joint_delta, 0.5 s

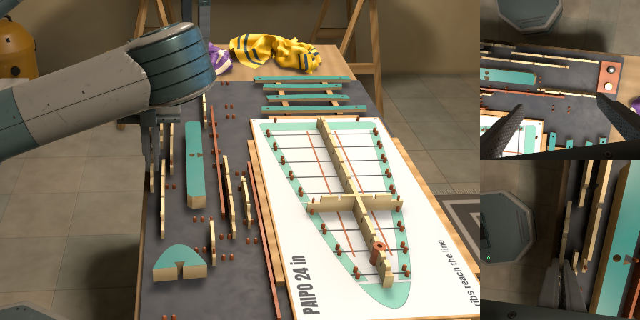R joints 116 22 -113 122 -75 67 16, 472 -59 918, 0 0 -100, 97 -25 0, 5. L joints 118 30 -99 85 -67 97 -126, 639 174 1105, 0 0 -100, 0 100 0, 128. Torso joints 619. Base. Camera 280 -1061 1620, 31 77 -56, 94 -34 4

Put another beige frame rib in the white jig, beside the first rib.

R540511525485559530471495 L500500500501500500501500
